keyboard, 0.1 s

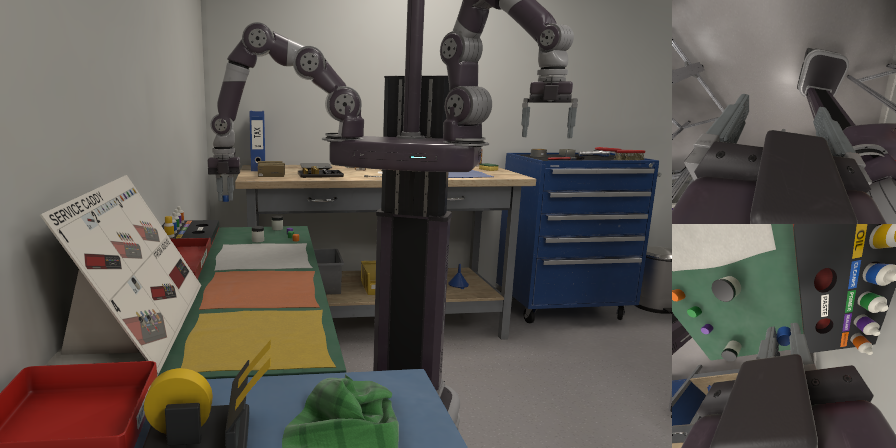R -344 300 1675, 1 100 0, -99 1 -12, 20. L 527 76 1365, 1 100 0, -93 1 36, 94. Base. Camera 431, 0 22 97, 100 -1 0

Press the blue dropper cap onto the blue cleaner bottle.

R> a14 r2 s5 x20
